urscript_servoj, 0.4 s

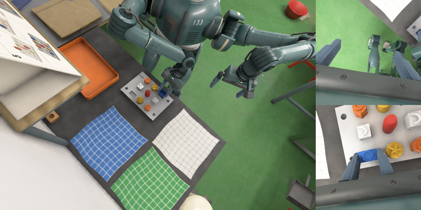R joints 110 -2 -107 109 -98 88 135, 381 34 60, 46 -20 -86, -41 -91 0, 35. L joints 150 58 -123 114 -56 97 -131, 356 270 237, 0 0 -100, 0 -100 0, 110. Torso joints 254. Base. Camera 769 12 800, -39 2 -92, -33 93 16
servoj([1.9202, -0.0398, -1.8618, 1.9071, -1.7183, 1.5389, 2.3535]) # right
rq_move(174) # right
servoj([2.6114, 1.0125, -2.1488, 1.9898, -0.9780, 1.6921, -2.2841]) # left
rq_move(0) # left
set_torso([0.254])
set_base([0.000, 0.000, 0.0000])

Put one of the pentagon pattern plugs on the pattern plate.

servoj([1.9157, -0.0405, -1.8671, 1.9107, -1.7242, 1.5368, 2.3597]) # right
rq_move(254) # right
set_base([0.000, 0.000, -0.0001])
